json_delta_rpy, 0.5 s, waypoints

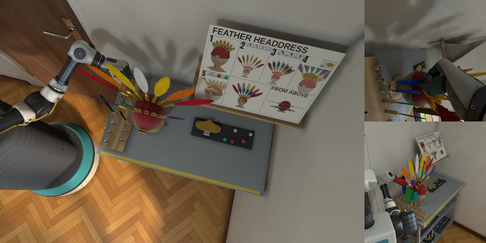R 641 -347 230, -16 -57 -81, 88 -45 14, 0, tips 15 38 124, 17 51 125, 7 45 62, -10 42 56, -22 42 51. Base. Camera 467 -831 1171, 21 19 -96, 69 -72 1

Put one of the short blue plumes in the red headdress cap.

{"arm": {"position": {"x": -0.2, "y": -1.1, "z": 125.0}, "rotation": {"roll": 0.1, "pitch": 0.0, "yaw": 0.0}, "thumb": {"thumb_x": 1.9, "thumb_y": 11.6, "thumb_z": -3.9}, "index": {"index_x": 1.0, "index_y": -10.0, "index_z": -3.0}, "middle": {"middle_x": 0.0, "middle_y": 0.0, "middle_z": -0.1}, "ring": {"ring_x": -1.0, "ring_y": 1.0, "ring_z": -1.0}, "little": {"little_x": 0.3, "little_y": 0.0, "little_z": 0.0}}, "base": {"forward": 0.0, "left": -0.2, "turn_left": 0.0}}
